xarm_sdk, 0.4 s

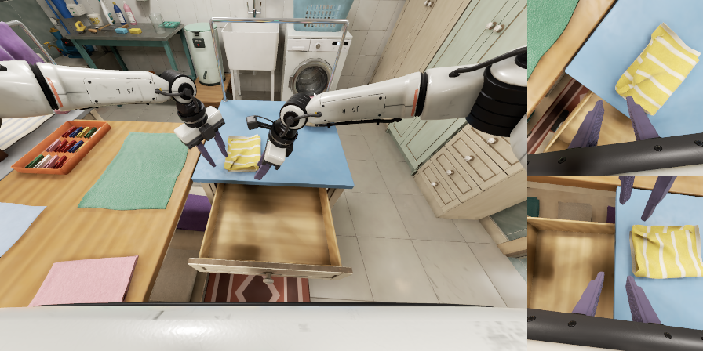R 526 13 881, 13 33 -93, 98 -17 8, 42. L 570 159 893, 8 -14 -99, 71 -69 16, 44. Base. Head 0 52. Camera 145 0 1340, 61 0 -79, 0 -100 0
right.set_servo_cartesian([525.6, 12.8, 881.1, 175.0, -20.3, 81.9])
right.set_gripper_position(282)
left.set_servo_cartesian([569.6, 158.6, 893.4, 171.1, 2.2, 45.2])
left.set_gripper_position(294)
base.move(0.0, 0.0, 0.0)
head.move(0.1, 52.1)

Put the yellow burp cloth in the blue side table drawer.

right.set_servo_cartesian([552.8, 20.6, 872.7, 173.9, -20.3, 84.5])
left.set_servo_cartesian([578.2, 145.2, 879.5, 171.5, 4.2, 63.1])
